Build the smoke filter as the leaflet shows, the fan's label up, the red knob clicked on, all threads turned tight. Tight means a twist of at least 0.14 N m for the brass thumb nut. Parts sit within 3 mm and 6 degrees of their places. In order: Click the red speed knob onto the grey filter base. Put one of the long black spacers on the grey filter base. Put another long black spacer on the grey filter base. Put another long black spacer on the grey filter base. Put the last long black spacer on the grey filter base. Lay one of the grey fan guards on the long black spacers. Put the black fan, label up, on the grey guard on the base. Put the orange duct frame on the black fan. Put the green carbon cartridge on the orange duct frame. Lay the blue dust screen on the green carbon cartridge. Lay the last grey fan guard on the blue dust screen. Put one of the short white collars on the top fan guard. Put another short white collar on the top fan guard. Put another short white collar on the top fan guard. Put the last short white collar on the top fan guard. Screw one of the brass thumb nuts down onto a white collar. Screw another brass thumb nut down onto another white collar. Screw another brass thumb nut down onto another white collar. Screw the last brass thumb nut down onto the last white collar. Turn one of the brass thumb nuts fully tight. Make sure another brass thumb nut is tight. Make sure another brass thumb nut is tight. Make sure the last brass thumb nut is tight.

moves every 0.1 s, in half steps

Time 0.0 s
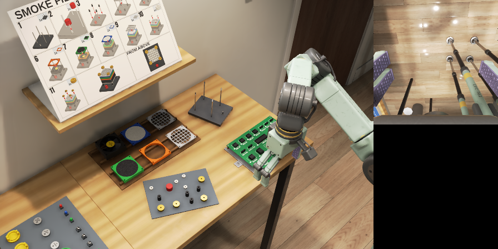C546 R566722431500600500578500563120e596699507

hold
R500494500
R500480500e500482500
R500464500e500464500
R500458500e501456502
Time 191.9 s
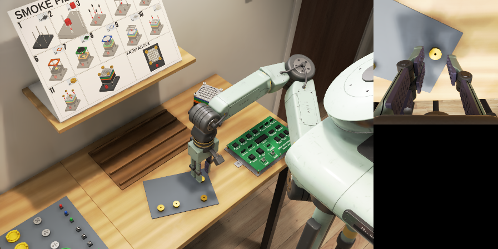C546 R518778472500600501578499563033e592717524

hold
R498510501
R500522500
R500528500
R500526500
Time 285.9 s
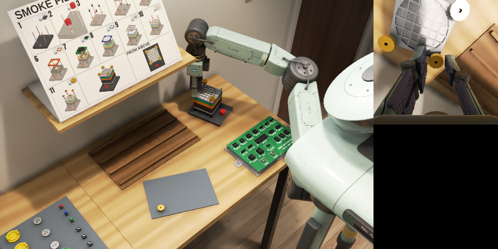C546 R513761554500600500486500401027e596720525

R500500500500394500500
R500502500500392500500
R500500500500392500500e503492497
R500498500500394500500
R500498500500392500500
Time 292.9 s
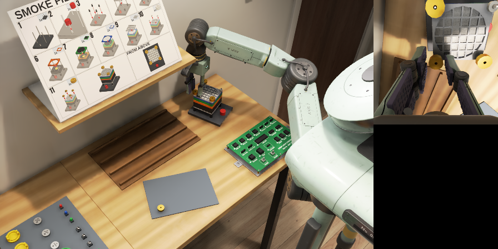C546 R513761554500600500590500457027e596722525

R499500498500392500500e505486496
R500498500500392500500
R501500502500392500500
R499502503500390500500
R500502500500396500500
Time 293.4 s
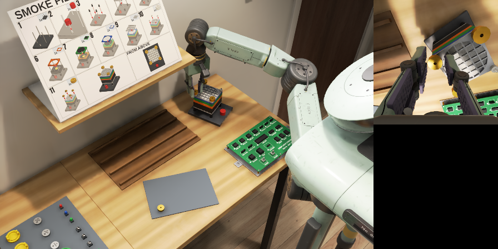C546 R513761554500600500590500543027e596722525

R499500498500408500500
R500500500500430500485
R500500500500486500500
R500500500500540500500
R500500500500582500500
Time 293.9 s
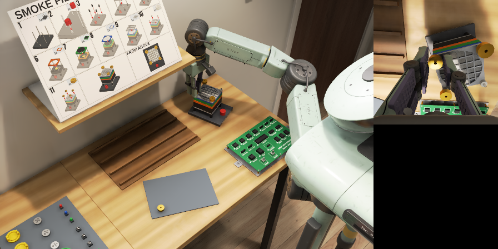C546 R513761554500600500576500565021e595723525

R500500500500604500500
R500498500500612500500
R500498500500614500500
R500498500500614500500
R500498500500616500500
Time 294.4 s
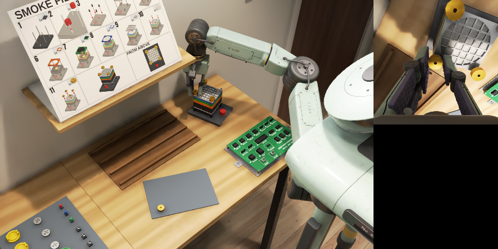C546 R513761554500600500595500469020e596720524

R497498499500614500500
R497498499500612500500
R498498501500612500500
R498498501500616500500
R498498501500616500500
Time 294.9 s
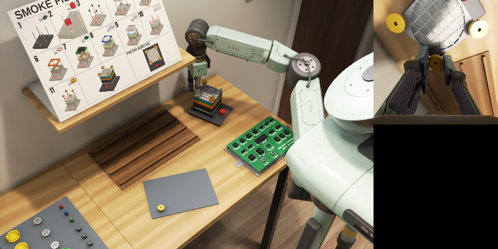C546 R513761554500600500533500405020e597715523

R496500502500614500500
R496500502500616500500
R496500502502614499500e499486494
R498498501502614499500e501494497
R499498503500616500500
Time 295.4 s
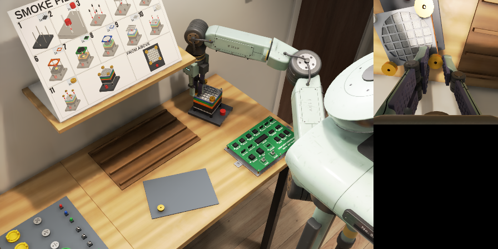C546 R513761554500600500428500430020e596711521

R499498503501616502500e502498499
R499498503502616499500e500502500
R498498501502614499500
R498498501500618500500e500502500
R500500500500618500500
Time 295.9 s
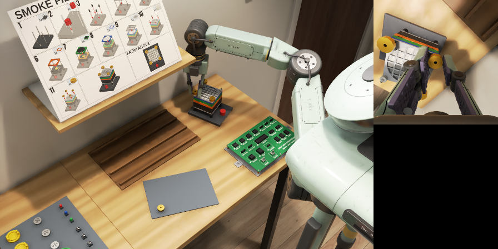C546 R513761554500600500401500515021e596710521

R499500503500616500500e499496498
R499500503500616500500e501504502
R498500501500618500500e501506502
R499500503500618500500
R498500501502606499500
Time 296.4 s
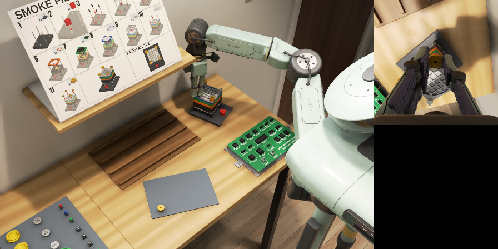C546 R513761554500600499472501596021e596710521

R498500501502568499500
R501498502500530500500
hold
hold
R498498501501456502513
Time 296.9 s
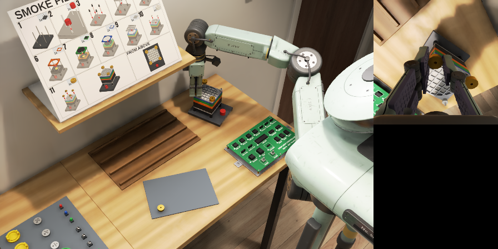C546 R513761554500600500494500600020e596707520

R498498501501412502500
R501500502500392500500
R500502500500392500500
R500500500500392500500
R499498498500390500500
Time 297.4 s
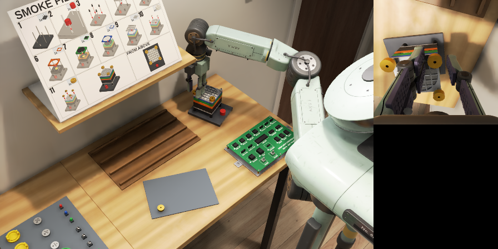C546 R513761554500600500413500549033e597712522

R500496500502390499500
R500496500500394500500
R500498500500390500500
R499498498500390500500
R499498498500392500500
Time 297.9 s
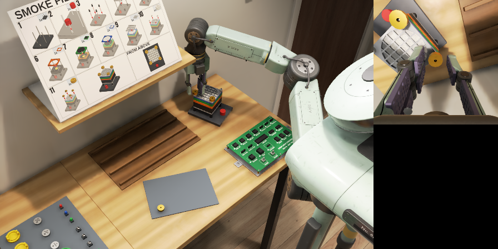C546 R513760554500600500410500456033e596717524

R500496500500392500500
R500496500500392500500
R500494500500396500500
R506482498500430500500
R513470494500464500500e508498499
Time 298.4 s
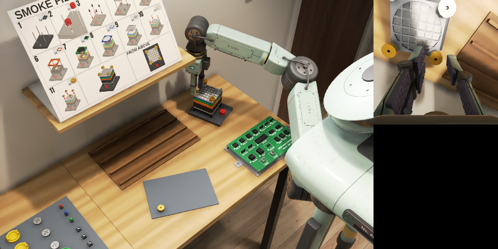C546 R514757554500600500470500405033e595719524

R532468488500482500500e530486494
R553478477500482500500e559472485
R572488460500478500500e583476481
R580496443500474500500
R577500427500472500500
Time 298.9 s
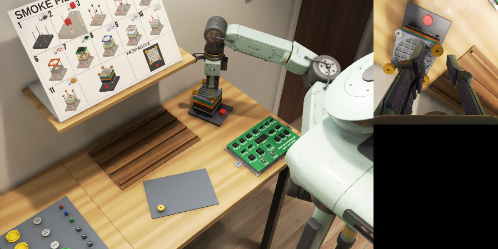C546 R530753544500600501490501401033e612715521

R568502416497474499500
R550502409497476499500
R531504406497474499500
R502508403497474499500
R476512404497474499500
